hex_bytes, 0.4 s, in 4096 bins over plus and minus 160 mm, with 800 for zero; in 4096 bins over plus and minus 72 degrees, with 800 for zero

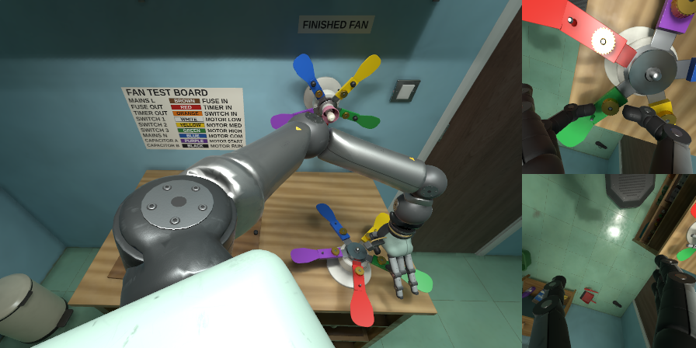R 537 332 -121, 0 100 0, -44 0 90, 126, tips 0 -75 145, 23 74 147, 0 74 147, -23 74 147. L 365 664 336, 2 100 -6, -22 6 97, 35, tips 0 27 129, 23 -103 129, 0 -26 130, -23 -103 129. Base. Head 64 42. Camera 785, 0 67 74, 100 0 0

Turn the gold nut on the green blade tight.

8008008008008008000008008008008008008008008008008008008007E981080A8017A42A7B84800800800800800800800800800800800800800800800800800
